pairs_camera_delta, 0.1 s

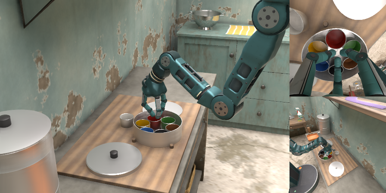R 48 69 1422, 9 90 44, 95 5 -31, 13, tips 0 -14 152, 13 7 153, -13 7 152. Base. Camera 758, -1 -91 -42

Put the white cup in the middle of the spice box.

position x=-50 y=-19 z=+15 rotation rx=-0.7 ry=-2.4 rz=+0.5 grip=+1 thumb thumb_x=+0 thumb_y=-1 thumb_z=+1 index index_x=-1 index_y=+0 index_z=+0 middle middle_x=+0 middle_y=+0 middle_z=+0 | base forward=+0 left=+0 turn_left=+0.0
